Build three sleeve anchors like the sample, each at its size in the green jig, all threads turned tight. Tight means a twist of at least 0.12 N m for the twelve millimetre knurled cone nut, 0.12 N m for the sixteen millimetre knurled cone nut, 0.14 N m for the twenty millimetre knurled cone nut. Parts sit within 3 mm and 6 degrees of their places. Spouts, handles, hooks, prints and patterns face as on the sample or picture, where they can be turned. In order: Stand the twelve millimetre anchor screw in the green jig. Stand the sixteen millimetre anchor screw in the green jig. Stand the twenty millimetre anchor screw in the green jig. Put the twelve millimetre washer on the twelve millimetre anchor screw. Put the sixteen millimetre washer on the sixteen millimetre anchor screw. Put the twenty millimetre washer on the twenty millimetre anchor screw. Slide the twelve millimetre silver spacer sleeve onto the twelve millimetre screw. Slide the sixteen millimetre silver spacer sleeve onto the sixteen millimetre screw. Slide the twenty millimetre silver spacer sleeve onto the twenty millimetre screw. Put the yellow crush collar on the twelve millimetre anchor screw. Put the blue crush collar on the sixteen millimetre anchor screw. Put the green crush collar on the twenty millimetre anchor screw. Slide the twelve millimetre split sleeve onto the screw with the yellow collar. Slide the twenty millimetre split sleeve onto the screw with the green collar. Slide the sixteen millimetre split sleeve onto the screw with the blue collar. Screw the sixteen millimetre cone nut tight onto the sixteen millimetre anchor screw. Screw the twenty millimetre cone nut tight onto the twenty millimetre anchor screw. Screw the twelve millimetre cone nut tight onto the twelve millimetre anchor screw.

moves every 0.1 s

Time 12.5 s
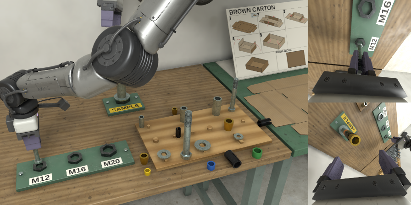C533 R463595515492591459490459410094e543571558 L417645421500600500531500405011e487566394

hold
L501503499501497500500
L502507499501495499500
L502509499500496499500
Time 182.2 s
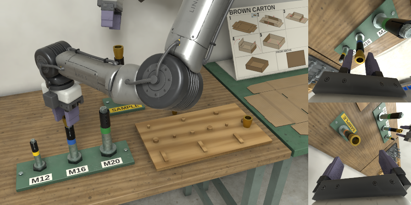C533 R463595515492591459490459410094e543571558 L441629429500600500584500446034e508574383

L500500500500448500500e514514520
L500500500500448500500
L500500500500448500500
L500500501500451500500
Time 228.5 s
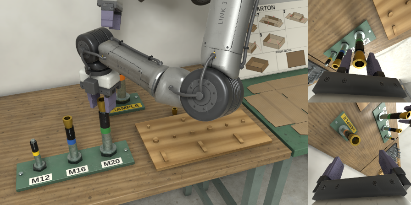C533 R463595515492591459490459410094e543571558 L465623437500600500593500464040e529581387

L500500500499446501500
L500500500500446500500e521512537
L500500501500446500500
L500500500499446500500
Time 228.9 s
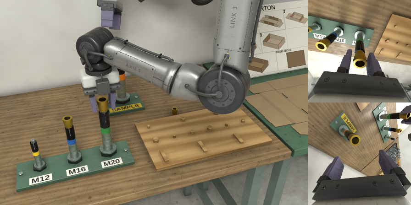C533 R463595515492591459490458410094e543571558 L465623437500600500590500544040e539587403

L500500501500446500500e516505544
L499500501500450500500e514503553
L499500500499469500500
L501500501499489500500
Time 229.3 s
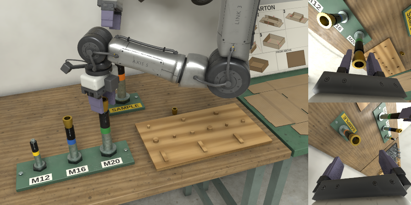C533 R463595515492591459490459409094e543572558 L465623437501600500551499586040e544589423

L500499498
L500500499500501501481
hold
L500500501
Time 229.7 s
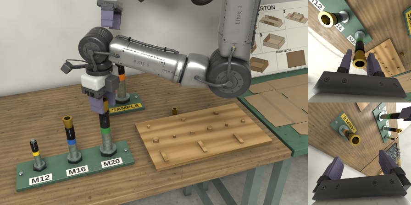C533 R463595515492591459490459410094e543572558 L465623437500600500551500586040e545588423

hold
hold
hold
hold
hold
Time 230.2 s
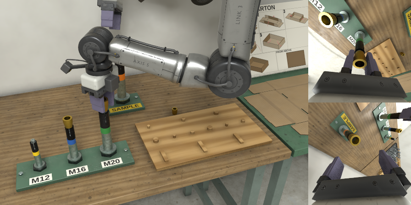C533 R463595515492591459490459410094e543572558 L465623437500600500551500586030e545588423

L500500500500504499500e500499505
L500500500500522500500e499500499
L500500500500542500500
L500500500500553500500e488499453
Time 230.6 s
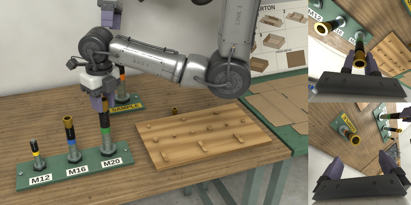C533 R463595515492591459490459410094e543572558 L465623437500600500569500572030e544589420

L499500500500555500500
L500500500500554500500e481493451
L500500500500554500500
L500500499500554500500
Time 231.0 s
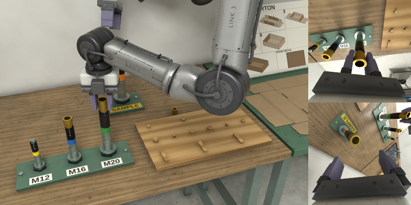C533 R463595515492591459490459410094e543571558 L465623437500600500599500489030e537586399

L500500500500554500500
L500500501500554499500
L500500500500554499500
L500500500500554500500e472481468
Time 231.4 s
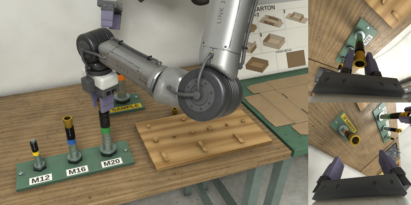C533 R463595515492591459490459410094e543571558 L465623437500600500561500421030e527580384

L500500500500554500500
L500500500500554500500
L500500500500554500500
L500500500500554500500
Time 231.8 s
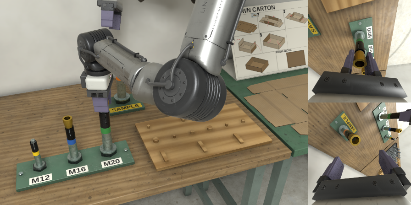C533 R463595515492591459490459410094e543572558 L465623437500600500484500401030e515571372

L500500500500554500500
L500500500500554500500
L501500500499554500500
L500500500499554500500
